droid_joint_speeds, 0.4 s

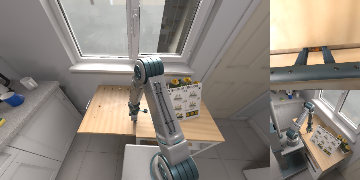R joints -23 45 5 125 -26 12 142, 410 174 -11, 0 -3 -100, -100 0 0, 34. Torso joints 535. Base. Head 3 46. Camera 4 154 768, 70 3 -72, 5 -100 0

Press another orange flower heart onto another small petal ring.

[-0.02, 0.03, -0.02, -0.01, 0.00, -0.03, 0.00, 0.69, 0.000, 0.000, 0.000, 0.000, 0.00, 0.00]
